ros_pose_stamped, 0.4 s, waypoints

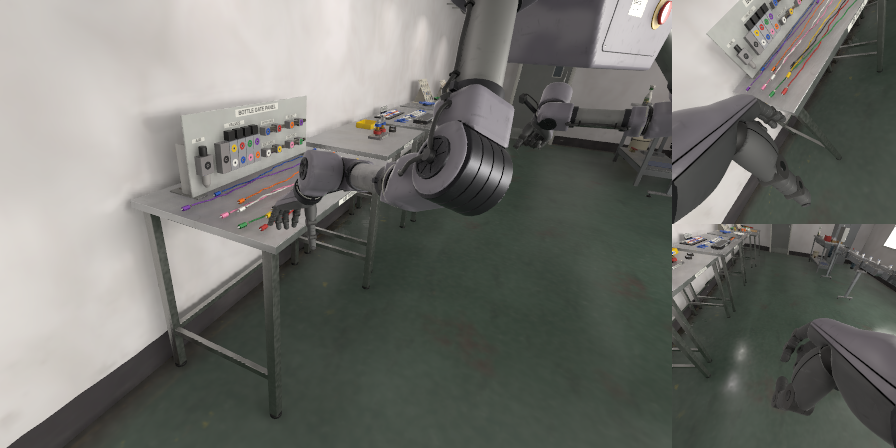R 292 -430 272, 41 13 -90, 17 -98 -6, 11, tips 16 28 109, 23 65 109, 5 44 75, -11 40 66, -27 38 59. L 310 391 134, 0 0 -100, -100 0 0, 96, tips 15 12 123, 26 -105 124, 5 -106 125, -16 -106 122, -40 -102 103. Base. Camera -362 749 542, 74 -51 -45, -54 -84 5
right_pose: {position: {x: 0.2921, y: -0.4299, z: 0.2718}, orientation: {x: -0.973, y: -0.078, z: -0.213, w: 0.050}}
right_gripper: {position: 0.0111}
right_thumb: {thumb_x: 0.0155, thumb_y: 0.0281, thumb_z: 0.1085}
right_index: {index_x: 0.0225, index_y: 0.0648, index_z: 0.1094}
right_middle: {middle_x: 0.0050, middle_y: 0.0437, middle_z: 0.0746}
right_ring: {ring_x: -0.0113, ring_y: 0.0396, ring_z: 0.0661}
right_little: {little_x: -0.0271, little_y: 0.0378, little_z: 0.0594}
left_pose: {position: {x: 0.3104, y: 0.3911, z: 0.1337}, orientation: {x: -0.707, y: 0.707, z: -0.002, w: 0.000}}
left_gripper: {position: 0.0960}
left_thumb: {thumb_x: 0.0150, thumb_y: 0.0120, thumb_z: 0.1231}
left_index: {index_x: 0.0259, index_y: -0.1054, index_z: 0.1244}
left_middle: {middle_x: 0.0050, middle_y: -0.1062, middle_z: 0.1253}
left_ring: {ring_x: -0.0161, ring_y: -0.1063, ring_z: 0.1217}
left_little: {little_x: -0.0397, little_y: -0.1020, little_z: 0.1032}
base: {forward: 0.0000, left: 0.0000, turn_left: 0.000}

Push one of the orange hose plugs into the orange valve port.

right_pose: {position: {x: 0.2920, y: -0.4282, z: 0.2709}, orientation: {x: -0.973, y: -0.081, z: -0.211, w: 0.052}}
right_gripper: {position: 0.0120}
right_thumb: {thumb_x: 0.0155, thumb_y: 0.0283, thumb_z: 0.1085}
right_index: {index_x: 0.0219, index_y: 0.0641, index_z: 0.1096}
right_middle: {middle_x: 0.0050, middle_y: 0.0437, middle_z: 0.0747}
right_ring: {ring_x: -0.0112, ring_y: 0.0396, ring_z: 0.0660}
right_little: {little_x: -0.0267, little_y: 0.0376, little_z: 0.0601}
left_pose: {position: {x: 0.3108, y: 0.3918, z: 0.1339}, orientation: {x: -0.707, y: 0.707, z: 0.000, w: 0.001}}
base: {forward: -0.0142, left: -0.0305, turn_left: 0.093}
